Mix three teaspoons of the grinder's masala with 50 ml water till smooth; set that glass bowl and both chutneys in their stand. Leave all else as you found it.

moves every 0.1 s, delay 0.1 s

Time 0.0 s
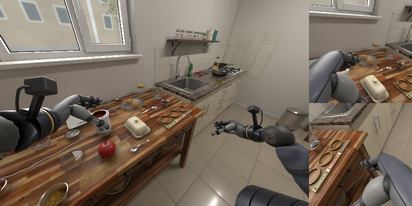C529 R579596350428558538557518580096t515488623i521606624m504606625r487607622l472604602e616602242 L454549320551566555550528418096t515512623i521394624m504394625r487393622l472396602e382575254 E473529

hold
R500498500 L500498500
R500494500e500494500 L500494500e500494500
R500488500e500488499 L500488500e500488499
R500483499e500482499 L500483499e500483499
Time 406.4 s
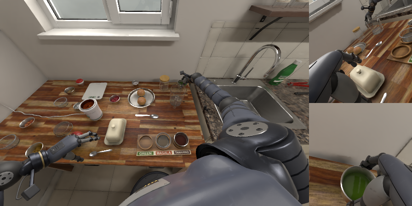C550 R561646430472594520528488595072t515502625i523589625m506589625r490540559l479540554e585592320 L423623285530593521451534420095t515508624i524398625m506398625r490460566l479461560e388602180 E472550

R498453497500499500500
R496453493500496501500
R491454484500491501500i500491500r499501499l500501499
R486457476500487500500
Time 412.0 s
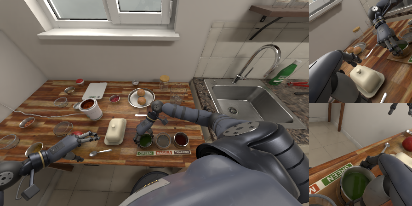C550 R485654305506594466413488453072t516502626i524589626m506589625r490543556l478542551e576609310 L423623285530593521451534420095t515508624i524398625m506398625r490460566l479461560e388602180 E472550

hold
hold
Rt500516501i499490500
hold
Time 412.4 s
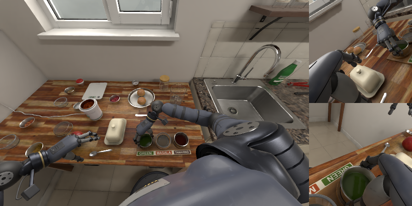C550 R485654305506594466412488453072t516502626i524589626m506589625r490543556l478542551e576609310 L423623285530593521451534420095t515508624i524398625m506398625r490460566l479461560e388602180 E472550

hold
hold
hold
hold
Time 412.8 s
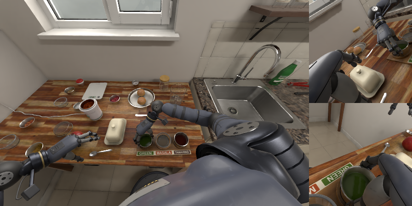C550 R485654305506594466412488453072t516501626i524589626m506589625r490543556l478542551e576609310 L423623285530593521451534420095t515508624i524398625m506398625r490460566l479461560e388602180 E472550

hold
hold
hold
hold
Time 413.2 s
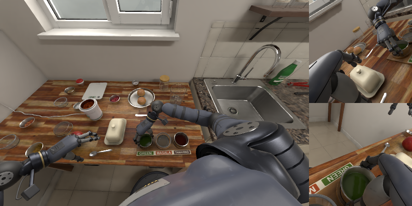C550 R485654305506594466412488453072t516501626i524589626m506589625r490543556l478542551e576609310 L423623285530593521451534420095t515508624i524398625m506398625r490460566l479461560e388602180 E472550

hold
Rt500509501i500495500m500496500
Rt500501500i500499500m500499500
Rt500499500i500501500m500501500
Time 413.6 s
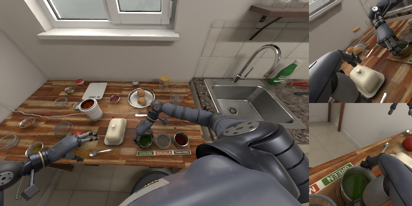C550 R485654305506594466412488453073t515501626i524589626m506589625r490543556l478542551e576609310 L423623285530593521451534420095t515508624i524398625m506398625r490460566l479461560e388602180 E472550

Rt500498500i500503500m500503500
Rt500497500i500504500m500504500
Rt500494499i500510500m500510500r500499502l500499501
Rt500491498m500510500r500498504
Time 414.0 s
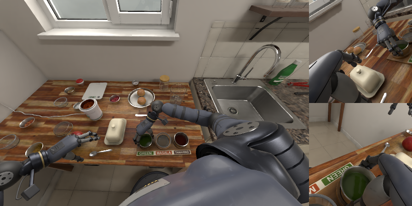C550 R485654305506594466412488453081t515497625i524593626m507592625r490543556l478542551e576609310 L423623285530593521451534420095t515508624i524398625m506398625r490460566l479461560e388602180 E472550

Rt500493499i500506500r500497505l501498505
Rt500498500r500499506l501499503
Rt500502501l501498504
R500497501t500502501r500501503l501499503
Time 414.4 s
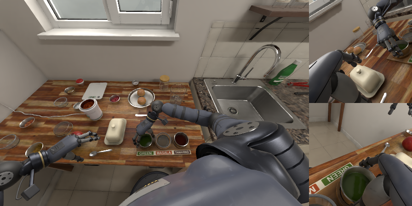C550 R485654305506594466412488453096t515490624i524601626m507601625r490540562l479540555e576609310 L423623285530593521451534420095t515508624i524398625m506398625r490460566l479461560e388602180 E472550

R500491503r500500502
R500482507r500500502l500500502
R499474510
R499467512500501500500r500499501l500500501e501487513
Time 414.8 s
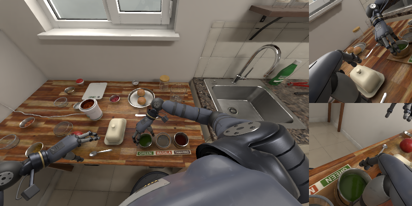C550 R485649307506594466412488453094t515492624i524601626m507601625r490541565l479538558e576608312 L423623285530593521451534420095t515508624i524398625m506398625r490460566l479461560e388602180 E472550

R501463512500503501500i500501500l500501501
R503460511500506502500
R505459511501510504500
R506461512502514506500
